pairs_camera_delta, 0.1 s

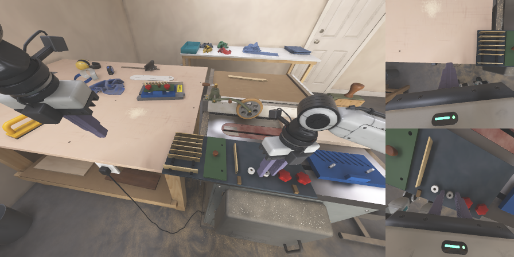R 260 152 452, 0 72 70, 99 -7 8, 34. L -260 10 365, 0 47 88, 100 -1 0, 0. Base. Head 0 44. Camera 1374, 0 -72 -69

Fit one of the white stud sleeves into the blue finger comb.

R: grip=-34 | L: position x=+0 y=+0 z=+0 grip=+1 | base forward=+0 left=+0 turn_left=+0.0 | head pan=+0.1 tilt=+0.0
